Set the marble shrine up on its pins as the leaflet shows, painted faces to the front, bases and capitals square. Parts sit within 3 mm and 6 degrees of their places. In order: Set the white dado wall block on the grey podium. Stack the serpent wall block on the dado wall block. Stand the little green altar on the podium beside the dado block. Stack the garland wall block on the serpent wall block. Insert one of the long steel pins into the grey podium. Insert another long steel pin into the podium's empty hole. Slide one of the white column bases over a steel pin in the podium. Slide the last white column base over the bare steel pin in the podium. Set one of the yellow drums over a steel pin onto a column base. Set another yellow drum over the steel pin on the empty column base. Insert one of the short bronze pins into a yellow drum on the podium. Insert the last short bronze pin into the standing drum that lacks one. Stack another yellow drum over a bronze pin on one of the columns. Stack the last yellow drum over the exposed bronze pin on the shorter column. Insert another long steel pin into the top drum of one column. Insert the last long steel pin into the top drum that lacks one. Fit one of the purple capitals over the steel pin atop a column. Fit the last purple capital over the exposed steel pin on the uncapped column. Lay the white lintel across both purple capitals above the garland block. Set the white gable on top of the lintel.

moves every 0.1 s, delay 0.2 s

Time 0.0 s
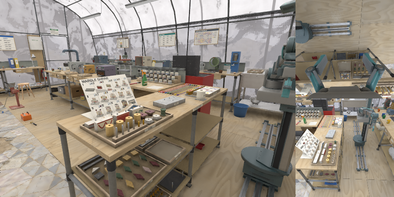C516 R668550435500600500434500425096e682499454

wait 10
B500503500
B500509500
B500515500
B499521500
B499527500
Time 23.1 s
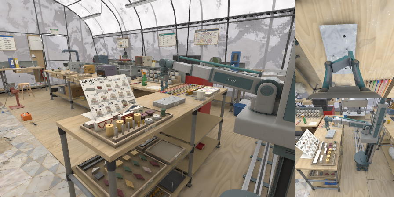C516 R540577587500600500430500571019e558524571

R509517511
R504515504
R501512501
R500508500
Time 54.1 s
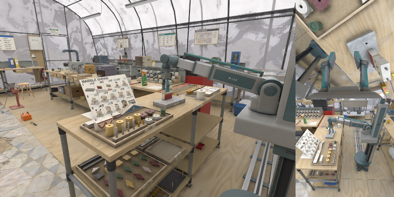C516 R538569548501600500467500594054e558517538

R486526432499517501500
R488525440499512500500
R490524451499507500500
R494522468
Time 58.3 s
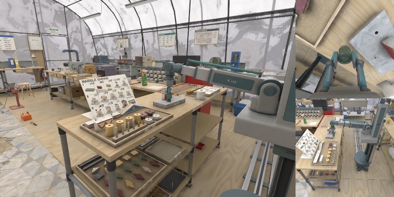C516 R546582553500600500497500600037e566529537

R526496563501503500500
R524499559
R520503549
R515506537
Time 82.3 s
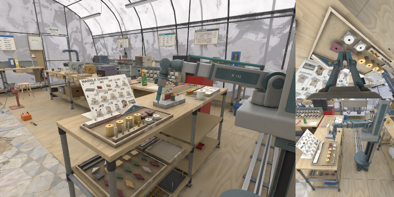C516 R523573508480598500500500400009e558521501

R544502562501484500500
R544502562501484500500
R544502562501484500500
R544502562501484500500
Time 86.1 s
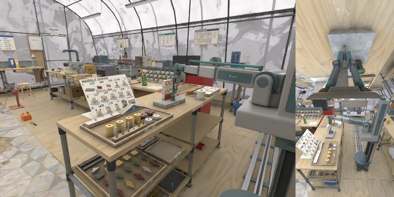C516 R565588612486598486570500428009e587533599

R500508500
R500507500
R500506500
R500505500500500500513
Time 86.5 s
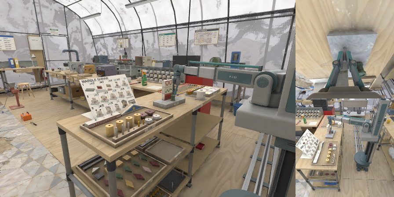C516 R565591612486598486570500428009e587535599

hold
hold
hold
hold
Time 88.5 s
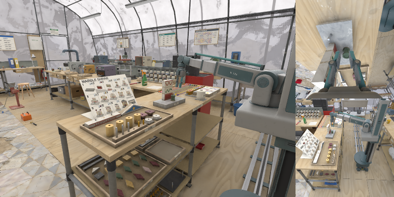C516 R572570595486598488562500422025e594518582

R470502433500518499500
R466502434501518499500
R463501436501519499500
R461501437500519499500
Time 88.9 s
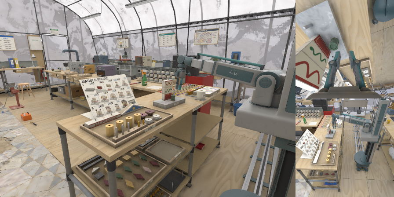C516 R566570574486599491547499412025e590518560

R459501438500519499500
R458501438500518500500
R457501438500518500500
R457501439500518500500
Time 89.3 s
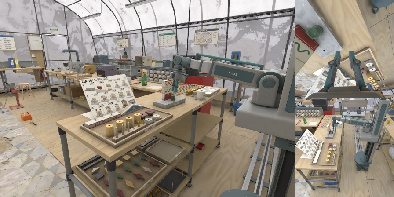C516 R554571554486599496527500404025e581519541

R457501439500518501500
R457501439500518501500
R457501439500519501500
R457501439500519501500
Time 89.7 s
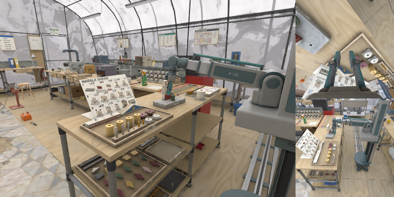C516 R541571534486599499508500400025e570519523

R457501439500519501500
R457501439500518501500
R457501439500518501500
R457501439500518501500
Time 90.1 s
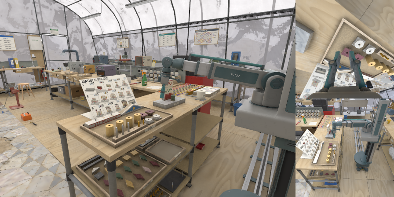C516 R525571512485599503485501401025e556519501

R457501439500518501500
R457501439500518502500
R457501439500518502500
R457501439500519502500
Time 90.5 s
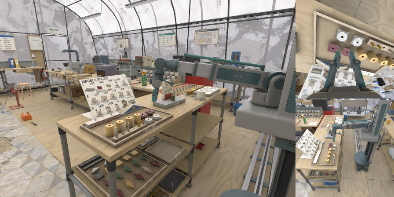C516 R514572495485599506468501405025e546519488

R457501439500518502500
R456501439500517502500
R457502439500515502500
R457503439500512502500
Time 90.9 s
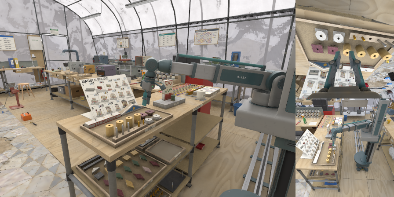C516 R500572476485598510449501414025e533519470

R459505441500508502500
R464507448500505501500
R471510458
R481512473
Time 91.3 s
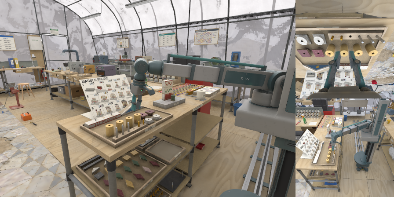C516 R485573454485598513437500423025e517520448

R489514485
R496514494
R499512498
R500508499
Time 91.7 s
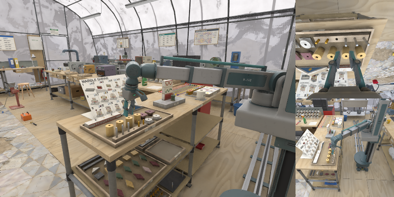C516 R479576446485598513435500424025e512523442

hold
hold
hold
R500507500
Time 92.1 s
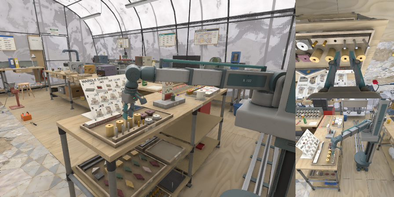C516 R479580445485598513436500423025e512526442

R500515500
R500526500
R500533500
R500532500
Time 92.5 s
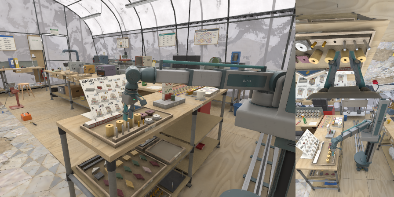C516 R479582445485598513436500423025e512527442

R500525500
R500515500
hold
hold
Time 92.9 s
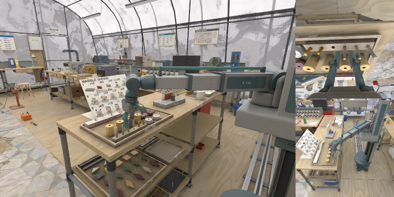C516 R479592445485598513436500423025e512535442

R500501500500500500475
hold
hold
hold
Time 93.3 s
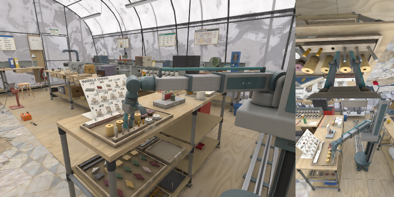C516 R479593445485598513436500423025e512537442

hold
hold
hold
hold
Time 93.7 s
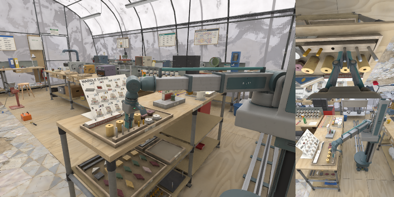C516 R479593445485598513436500423009e512537442

R500493500
R500486500
R500479500
R501474501
R503467507500501500500
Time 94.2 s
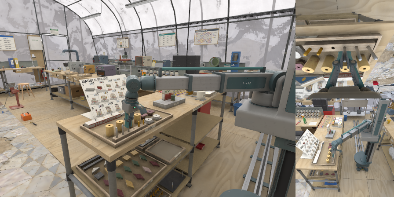C516 R479591445485598513436500423009e512536442

R506463516500503500500
R513462532500508500500
R519467547500514500500
R523476558500519500500
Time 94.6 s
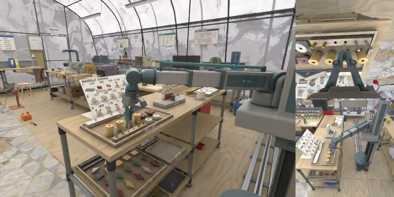C516 R479582447485598513435500424009e513527443

R525485563500523500500
R526493564500525500500
R527497564501526500500
R527500564501527500500
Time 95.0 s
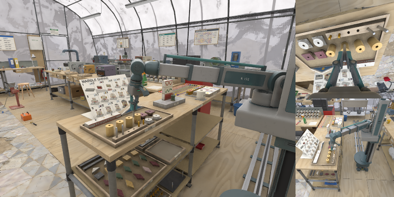C516 R487572466488598515420500440009e519519460

R527502564501527500500
R526503565500527500500
R526503564500526500500
R526502564500526499500
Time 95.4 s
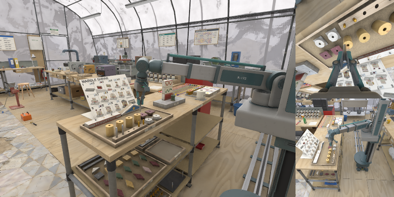C516 R494572483492598518408500462009e523520472

R527502564500526499500
R526502564500527500500
R526502564501527500500
R526502564501527500500
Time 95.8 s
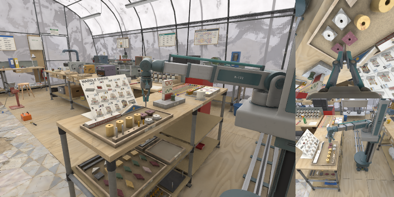C516 R503573507499598519400500493009e529520494

R527502564501526500500
R527503564500526500500
R527502564500526500500
R526502564500527500500
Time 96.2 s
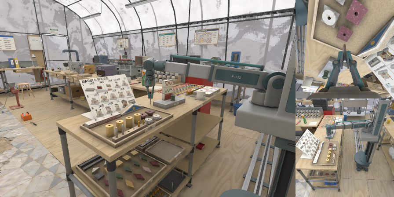C516 R510574524504598519402500519009e532521507

R526502564501527499500
R526503565501526499500
R527503566501525500500
R528505567500522500500
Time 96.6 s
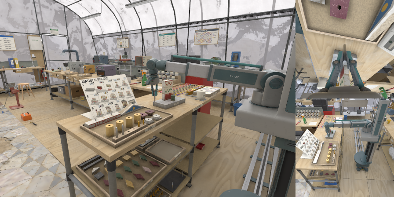C516 R518575545509598517412500547009e536522525

R528506566500517500500
R524509558500511500500
R519511547
R512514530
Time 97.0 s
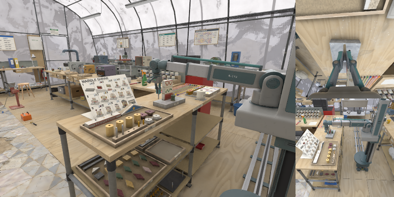C516 R527576566513598514426500567009e541523545

R507516516
R503515506
R501512502
R500508501
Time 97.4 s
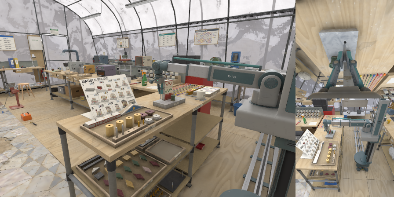C516 R531580578514598514430500571009e544526556

hold
hold
hold
hold
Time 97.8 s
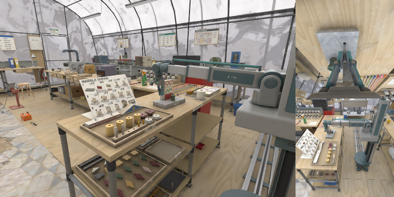C516 R532583579514598514430500571009e544529557

R500501500
R500503500
R500506500
R500507500
R500507500
R500507500
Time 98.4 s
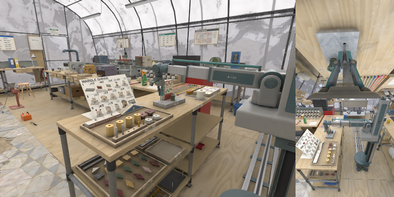C516 R532585579514598514430500571009e544530557

R500507500
R500508500
R500508500
R500508500
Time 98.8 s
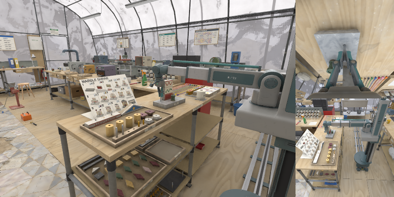C516 R532587579514598514430500571009e544532557

R500508500
R500508500
R500508500
R500507500
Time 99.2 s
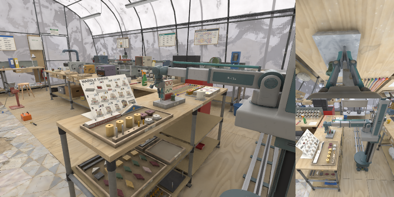C516 R532589579514598514430500571009e544534557

R500507500
R500505500
R500504500500500500513
hold
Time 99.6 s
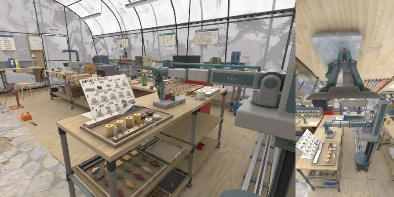C516 R532592579514598514430500571009e544536557

hold
hold
hold
hold
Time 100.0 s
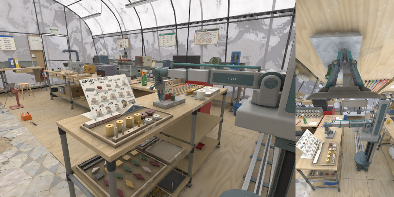C516 R532593579514598514430500571015e544537557

hold
hold
hold
hold
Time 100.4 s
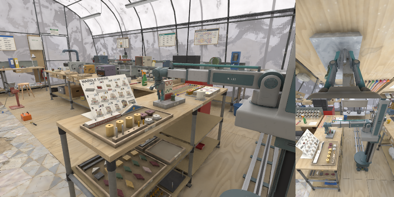C516 R532593579514598514430500571022e544537557

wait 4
R500499500
R500492500
R500484500
R500475499
R500470496
R498470485
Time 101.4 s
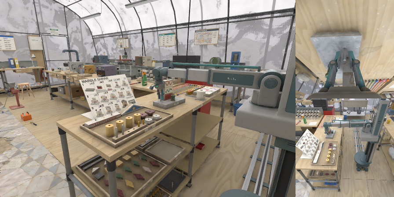C516 R532591579514598514430500571022e544536557

R495473472
R492481455500499500500
R489489442500498500536
R488496434
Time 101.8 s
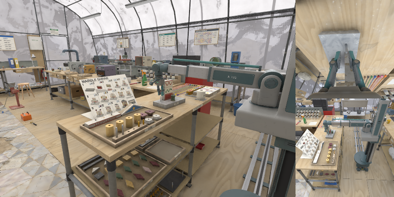C516 R531581574514598514430500571022e544526550

R487501430500497500500
R487505430500497500500
R488507430500497500500
R488508430500497500500
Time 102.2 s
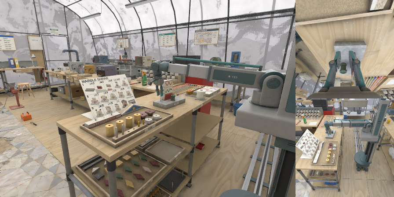C516 R528579556513598514428500569027e542525536

R488508429
R487509429499497500500
R487510430499497500500
R488511431
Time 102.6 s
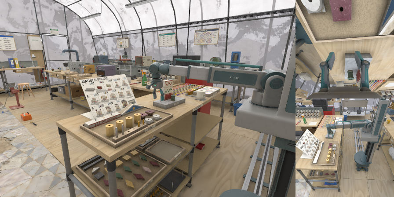C516 R524581534513598515426499567058e540528516

R489512434499498500500
R490514444
R492515456
R495515472
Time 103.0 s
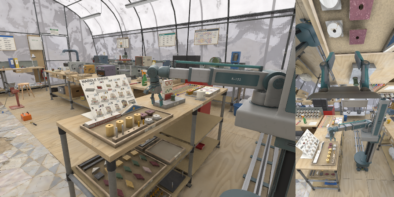C516 R520585509513598515424500565058e537531493

R497515485
R499514494500500500500
R499512498
hold
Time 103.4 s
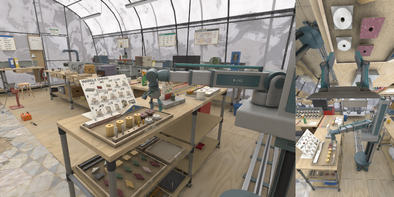C516 R518589500513598515424500565058e536534488

R500503500
hold
hold
R500505500
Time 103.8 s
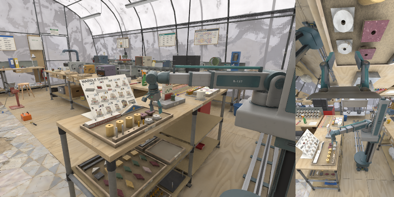C516 R518592500513598515424500564058e536537487

R500510500
R500518500
R500522500
R500521500
R500517500
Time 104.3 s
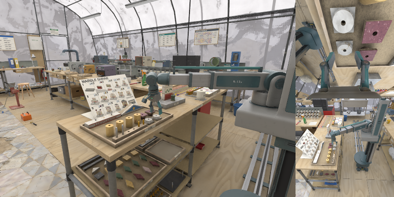C516 R518595500513598515424500564058e536539487

hold
hold
hold
R500501500500500500481
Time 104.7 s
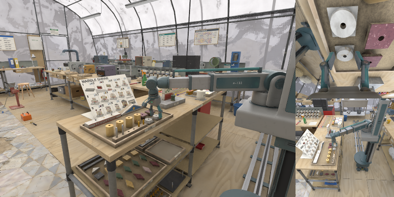C516 R518601500513598515423500564058e536544487

hold
R500500500
hold
hold
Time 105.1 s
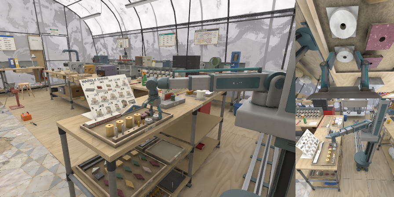C516 R518601500513598515423500564051e536545487

hold
hold
hold
R500493500
R500484501
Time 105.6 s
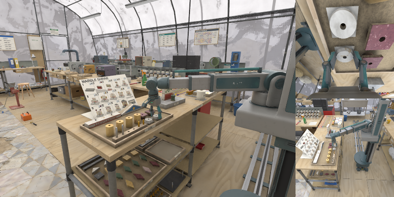C516 R518601500513598515423500564050e536545487

R501470504
R502459509
R504452520500501500500
R506450532500502500500
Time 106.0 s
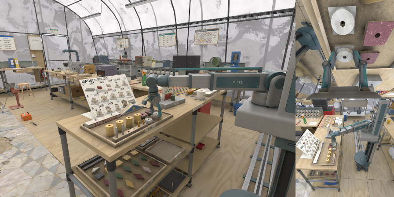C516 R518594501513598515424500564050e536538488

R508456545
R510464555500502500500
R511475563500503500500
R512482567
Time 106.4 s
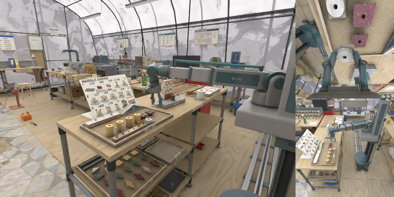C516 R520581511513598515425500566050e537528495

R513489570501503499500
R513493570
R513496571501502500500
R513497571500502500500
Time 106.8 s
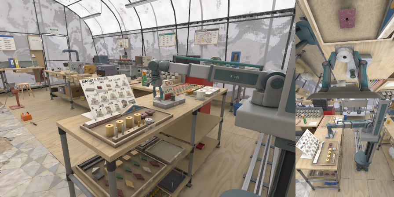C516 R523575532513598514427500568050e539522513

R513498571500503500500
R513498570
R512500568501502500500
R512502565501502500500
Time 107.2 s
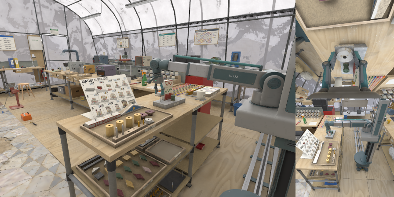C516 R528574557514598513429501570050e542521537

R510505554
R508509542
R505512525
R502513512
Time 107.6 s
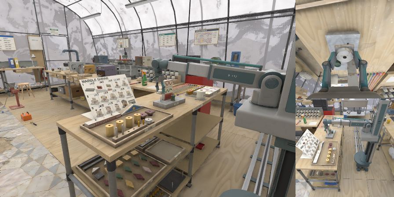C516 R531575574514598514430500571050e543522551

R501513505
R500511501
hold
R500503500
